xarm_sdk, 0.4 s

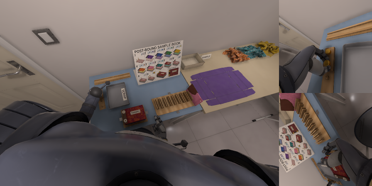R 263 -62 125, 82 58 3, 26 -33 -91, 16, tips 15 32 125, 24 62 125, 7 63 126, -9 40 66, -21 39 59. L 366 423 29, 0 0 -100, -45 -89 0, 18, tips 15 -29 124, 23 -62 125, 6 -62 125, -10 -41 58, -21 -39 54. Base. Head 13 63. Camera 111 14 736, 44 11 -89, 23 -97 0
right.set_servo_cartesian([263.2, -61.9, 125.3, -88.4, -24.5, -55.5])
right.set_gripper_position(140)
right.move_thumb(15.1, 31.7, 124.8)
right.move_index(23.9, 62.2, 125.1)
right.move_middle(6.6, 62.7, 125.6)
right.move_ring(-9.4, 40.2, 65.8)
right.move_little(-21.5, 39.2, 59.2)
left.set_servo_cartesian([366.1, 422.7, 28.7, 179.9, -0.1, -27.0])
left.set_gripper_position(162)
left.move_thumb(15.0, -28.9, 124.0)
left.move_index(23.5, -62.1, 125.2)
left.move_middle(6.1, -62.3, 124.9)
left.move_ring(-9.6, -40.7, 58.4)
left.move_little(-20.5, -38.7, 53.6)
base.move(0.0, 0.0, 0.0)
head.move(13.4, 63.0)

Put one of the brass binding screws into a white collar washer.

right.set_servo_cartesian([263.4, -61.5, 125.3, -88.4, -24.5, -55.5])
right.set_gripper_position(139)
right.move_thumb(15.0, 31.7, 124.8)
right.move_index(23.9, 61.8, 125.1)
right.move_middle(6.3, 62.5, 125.4)
right.move_ring(-9.5, 40.2, 65.8)
right.move_little(-21.3, 39.1, 58.9)
left.set_servo_cartesian([362.4, 409.8, 51.8, 180.0, -0.1, -27.2])
left.set_gripper_position(31)
left.move_thumb(15.3, -37.1, 121.9)
left.move_index(23.0, -57.6, 123.9)
left.move_middle(6.0, -58.1, 123.0)
left.move_ring(-9.9, -40.1, 58.8)
left.move_little(-20.3, -39.3, 53.8)
